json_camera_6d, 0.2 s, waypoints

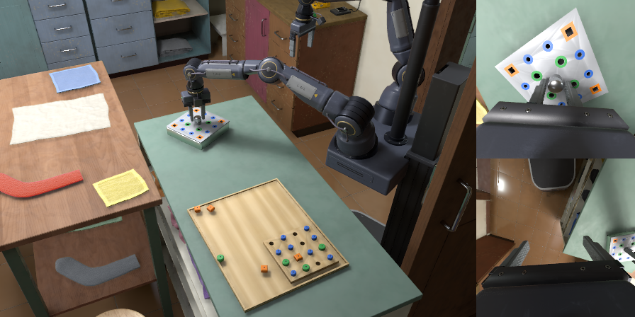R 259 -450 1877, 1 77 64, -67 47 -57, 110. L -170 -174 1913, 1 77 64, 96 -19 22, 37. Base. Camera 1157, -1 -77 -64
{"right": {"position": [0.259, -0.450, 1.877], "rotation": [0.739, 0.424, -0.524, -0.674, 0.474, -0.567], "gripper": 0.110}, "left": {"position": [-0.170, -0.174, 1.913], "rotation": [-0.295, -0.607, 0.738, 0.956, -0.192, 0.224], "gripper": 0.037}, "base": [0.000, 0.000, 0.000]}

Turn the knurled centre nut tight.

{"right": {"position": [0.259, -0.450, 1.877], "rotation": [0.739, 0.425, -0.523, -0.674, 0.473, -0.567], "gripper": 0.110}, "left": {"position": [-0.169, -0.173, 1.913], "rotation": [-0.289, -0.608, 0.739, 0.957, -0.191, 0.218], "gripper": 0.023}, "base": [0.000, 0.000, 0.000]}
